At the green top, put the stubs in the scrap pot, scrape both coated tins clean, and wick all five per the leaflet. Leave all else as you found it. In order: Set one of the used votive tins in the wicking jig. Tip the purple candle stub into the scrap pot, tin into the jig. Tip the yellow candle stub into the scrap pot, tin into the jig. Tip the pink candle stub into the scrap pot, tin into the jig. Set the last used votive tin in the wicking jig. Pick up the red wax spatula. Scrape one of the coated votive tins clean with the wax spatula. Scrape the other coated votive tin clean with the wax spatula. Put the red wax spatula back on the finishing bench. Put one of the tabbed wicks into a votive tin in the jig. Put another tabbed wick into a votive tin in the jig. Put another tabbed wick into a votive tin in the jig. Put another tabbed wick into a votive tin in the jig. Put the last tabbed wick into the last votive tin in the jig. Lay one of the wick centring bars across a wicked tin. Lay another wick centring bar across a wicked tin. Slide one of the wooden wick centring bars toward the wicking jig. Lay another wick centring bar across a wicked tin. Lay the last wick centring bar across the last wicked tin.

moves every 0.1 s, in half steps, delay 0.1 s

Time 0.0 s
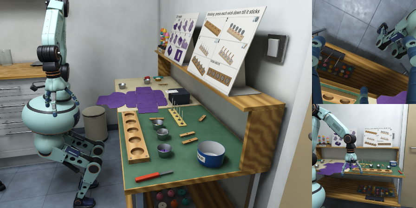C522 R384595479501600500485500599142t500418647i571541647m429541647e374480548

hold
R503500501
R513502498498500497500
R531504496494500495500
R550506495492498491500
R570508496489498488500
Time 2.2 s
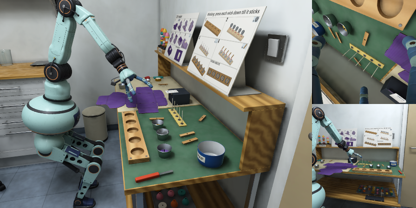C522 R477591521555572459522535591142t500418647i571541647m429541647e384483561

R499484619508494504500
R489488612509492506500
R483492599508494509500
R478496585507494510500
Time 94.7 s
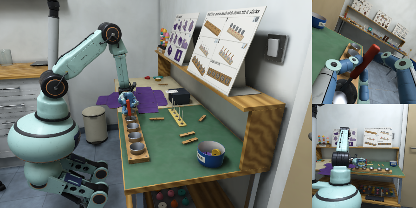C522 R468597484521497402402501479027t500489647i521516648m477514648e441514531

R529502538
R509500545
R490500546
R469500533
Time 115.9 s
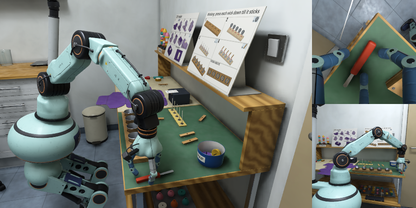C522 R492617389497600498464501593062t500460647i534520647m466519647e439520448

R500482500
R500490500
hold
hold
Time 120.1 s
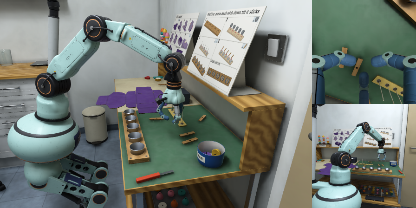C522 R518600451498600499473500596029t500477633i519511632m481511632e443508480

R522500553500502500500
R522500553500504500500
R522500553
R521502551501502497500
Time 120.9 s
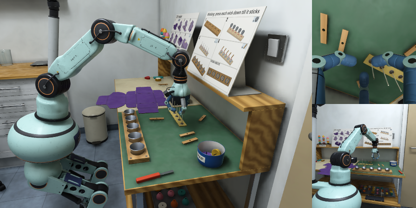C522 R528601474500600500476500597029t500477633i519511633m481511633e447511489

R521504551500504500500
R518506544
R513504530
R507502517502500499500
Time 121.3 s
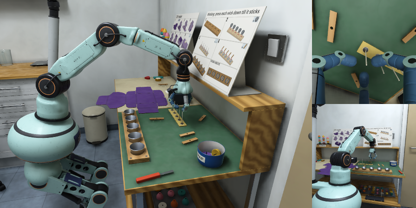C522 R533602485499600500479500598029t500477633i519511633m481511633e450514493

hold
hold
R500500500
hold
R500508500t500505500i496497500m504497500
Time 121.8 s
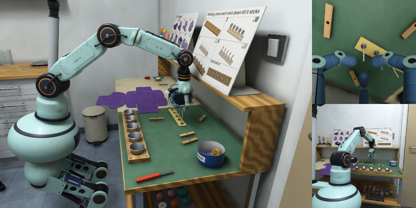C522 R533602487500600500479500598029t500477633i519511633m481511633e450515494

R500522500
R500532500i496497500m504497500
R500534500t500504500i496498500m505498500
R500526500t500504500i496498500m505498500
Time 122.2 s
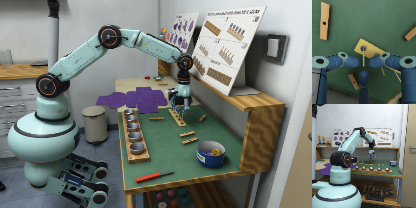C522 R533607487500600500479500598019t500482633i515509633m485509633e451516494

Rt500504500i496498500m505498500
Rt500504500i496497500m504497500
R500500500t500504500i496497500m504498500
Rt500502500i499499500m500499500
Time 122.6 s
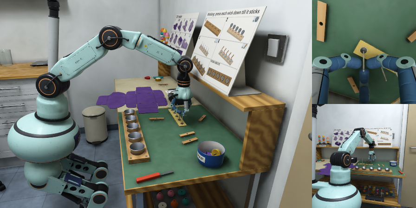C522 R533609487500600500478500598009t500487633i511506633m490506633e452517494

Rt500502499i497498498m504498498
Rt500505500i495498500m505497500
Rm504498500
Rt500504500m504498500
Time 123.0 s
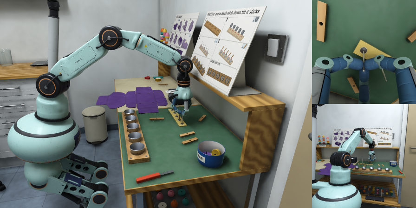C522 R534609487500600500478500598001t500491633i507504632m493504633e452517494

Rt500500499i498499498m502499498
Rt500501498m503498497
hold
Rm502499498
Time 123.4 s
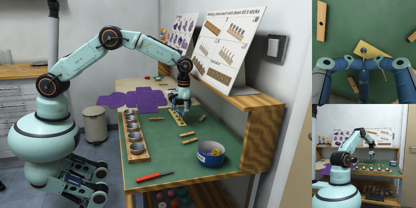C522 R534609487500600500478500598000t500491633i507504633m494503633e452517494

Rt500501499
hold
hold
R500490500
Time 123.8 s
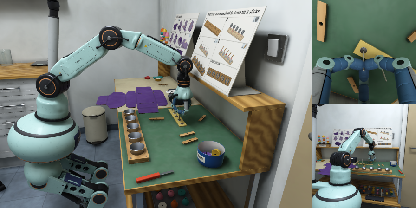C522 R533610487500600500478500598000t500491632i507504633m494503632e452517494

R498476497
R486462483
R475458466
R454468444
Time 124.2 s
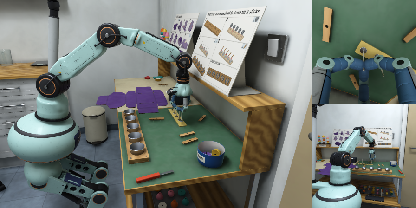C522 R531604485500600500479500598000t500491632i507504633m494503632e450515493

R439484425
R432494415
R430498412
R430498412
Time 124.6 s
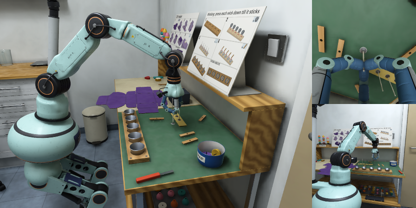C522 R518600468500600501478500598000t500491632i507504633m494503632e441505488

R430498412
R427496412
R427496412i498498498m503500499
R430496412
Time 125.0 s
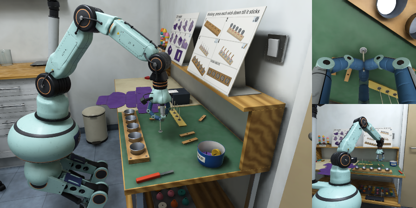C522 R503600449500600501478499598000t500491632i507504633m494503632e433498482

R431494414
R432494415
R436494420
R451496439
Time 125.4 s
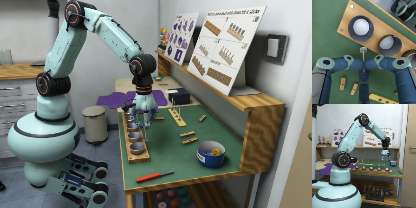C522 R487599430500600501478499598000t500491632i508504633m494503633e427495476

R467496459
R484498480
hold
hold
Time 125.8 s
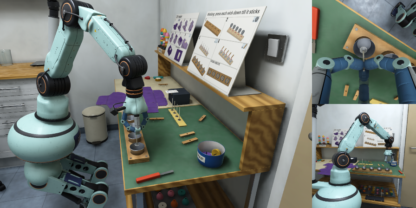C522 R481598423500600500478500598000t500491632i508504633m494503633e424494473

hold
R501508502
R502520503
R502534503501500502500
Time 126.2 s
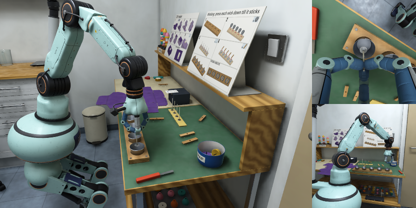C522 R481599423500600500478500598000t500491632i508504633m494503633e424494473

R501540502
R499538503
R498528501
R500514500
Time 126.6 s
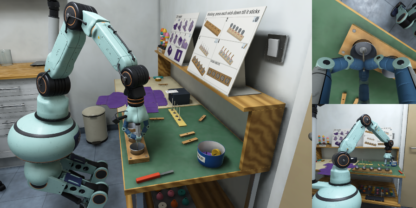C522 R481607424499600501478499598000t500491632i508504633m494503633e427497471

R500506500
R500504500
hold
hold
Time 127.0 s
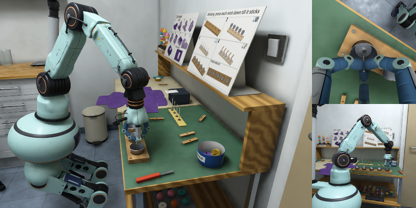C522 R482609423499600501478499598000t500491632i508504632m494503632e428497471

R500502500
R500504500
hold
hold
hold
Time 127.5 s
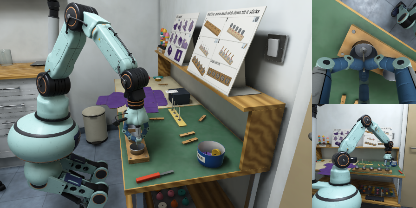C522 R482609423499600501478499598000t500491632i508504632m494503632e428497470

hold
R500496500
R500492500
R500492500
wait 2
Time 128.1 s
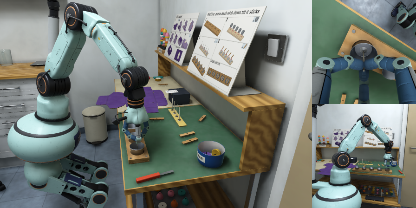C522 R481608424499600501478499598000t500491632i508504632m494503632e428497471

hold
hold
Rt500501500i498499498
Rt500501500i499500499m501500499
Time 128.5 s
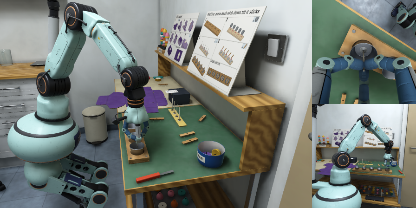C522 R482608423499600501478499598000t500491632i508504632m494503632e427497471

R500502500t500499500i501500500m499500500
Rt500497500i502501500m497501500
Rt500495500i504502500m495502500
Rt500487500i511507500m487508500
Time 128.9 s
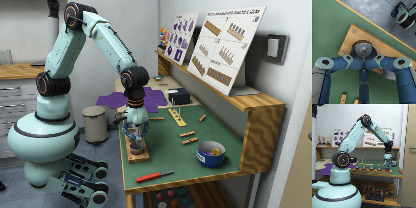C522 R482608423499600501478499598003t500489633i509504632m493504632e428497471

Rt500489500
hold
Rm496502500
hold
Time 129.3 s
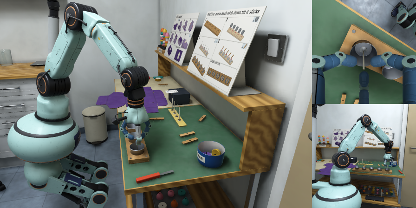C522 R482608423499600501478499598028t500478633i519511632m481511632e428497471

hold
R500498500
R500496500
R500484500
R501468502
R512460518
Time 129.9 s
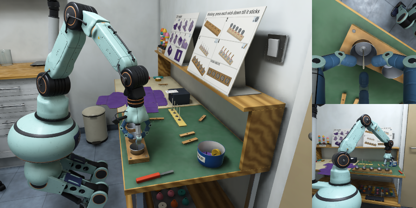C522 R482606423499600501478499598029t500477633i519511633m480511632e427496471

R527462540500498500500
R543478567500496500500
R557494587500496500500
R564504597500496500500
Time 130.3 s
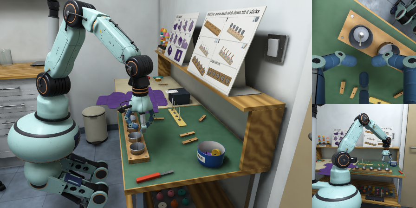C522 R487599432499600500477500597029t500477633i519511633m480511632e426494476

R567506602500494500500
R567506602
R567506602502496499500
R567506602502494499500
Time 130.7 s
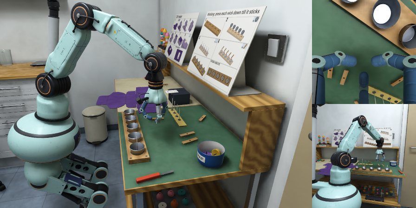C522 R501600453499600500474500597029t500477633i519511633m480511632e431497483

R566506600502494499500
R566504600501496497500
R566506600501496497500
R565506599502494499500
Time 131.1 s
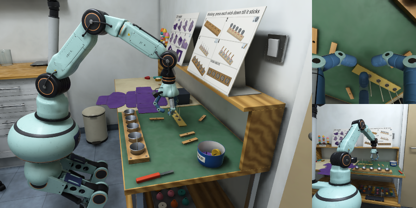C522 R516601475499600499470500596029t500477633i519511633m480511632e439502490

R562506594502494499500
R549504575
R535504551502498499500
R517502525
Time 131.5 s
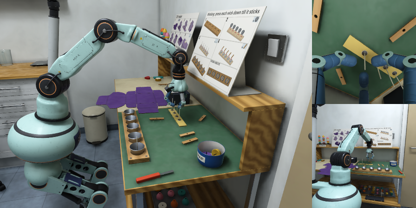C522 R529602495499600499467500594029t500477633i519511633m480511632e447511497

R506500508
hold
hold
R502514499t500504500i497498500m503499500
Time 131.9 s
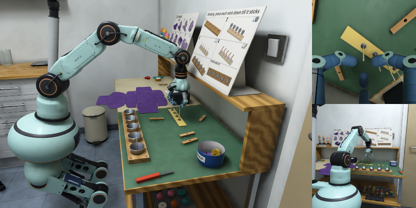C522 R531602498500600500467500594029t500477633i519511633m480511632e449513498

R502528499t500506500i496498500m504498500
R502536499i496498500m504498500
R500532500t500504500i496498500m504498500
R500520500t500503500i496498500m504498500
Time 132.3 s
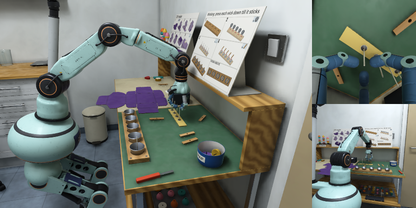C522 R531607498500600500466500594021t500482633i516509633m483510632e450515498

Rt500503500i496497500m504498500
Rt500504500i496497500m504497500
Rt500504500i496497500m504497500
Rt500504500i496498500m504497500
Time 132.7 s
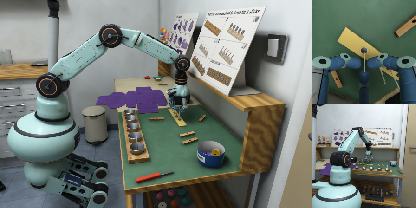C522 R531610498500600500466500594012t500486633i512507633m488507633e451516498

Rt500501499i497499499m502499499
Rt500501500i499500500m501500500
Rt500505500i496498500m504498500
Rt500504500
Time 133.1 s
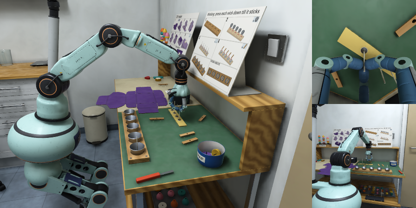C522 R531610498500600500466500594005t500489632i509505632m491505632e450515498

Rt500505500i496497500m504498500
Rt500500499i499499499m501499499
Rt500501498i498499497m502499497
Rt500501498
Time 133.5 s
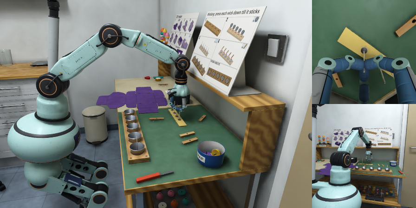C522 R531610498500600500466500594000t500493633i507504634m493504633e450515498

Rm502499498
Rt500501500
hold
hold
R497488499
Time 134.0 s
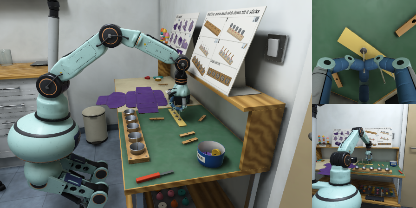C522 R531610498500600500466500594000t500492632i507504632m493504632e450515498

R495476496
R483462482
R466456465
R443468442
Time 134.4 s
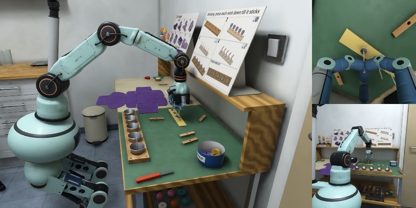C522 R530605497500600500466500594000t500492632i507504632m493504632e448512498

R425484425
R416494417
R415498415
R414498413
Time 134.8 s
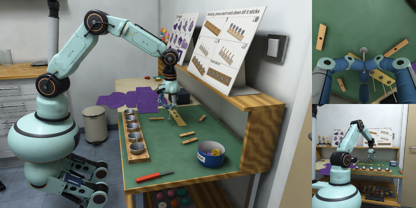C522 R515600482500600501466500594000t500492632i507504632m493504632e437500493

R414496413
R411494413
R415494415498500501500
R417494414
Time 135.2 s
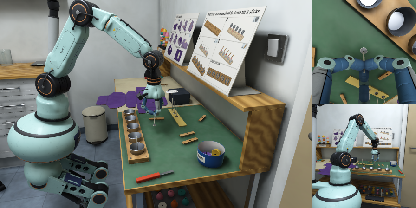C522 R496600463500600501466499594000t500492632i507504632m493504632e426492488

R421494420
R441494441
R461496461
R481498479
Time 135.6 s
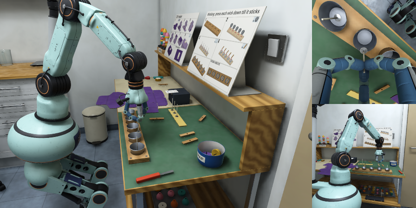C522 R479599447501600501466500594000t500492632i507504632m493504632e418488485

hold
hold
hold
R500508500
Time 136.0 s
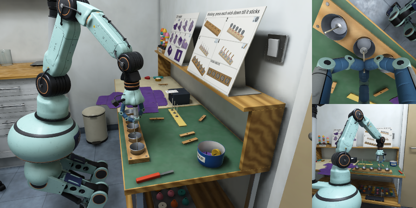C522 R477598444500600500466500594000t500492632i507504632m493504632e417487484

R500520500
R500532500
R500540500501500502500
R500538500
